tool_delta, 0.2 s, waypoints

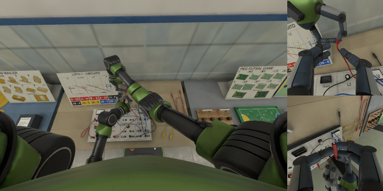R -123 695 405, 53 80 -29, 83 -55 -1, 6, tips 0 -12 129, 12 11 130, -12 12 131. L -135 680 354, -8 44 89, 93 35 -9, 23, tips 0 20 145, 12 -19 146, -12 -19 146. Base. Head 0 62. Camera 905, 0 88 47, 100 0 0

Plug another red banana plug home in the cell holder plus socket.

R500500500500500500494t500505497i500494497m500497499 L500500500500500500499t500500501i500499500m500500500 B500500500
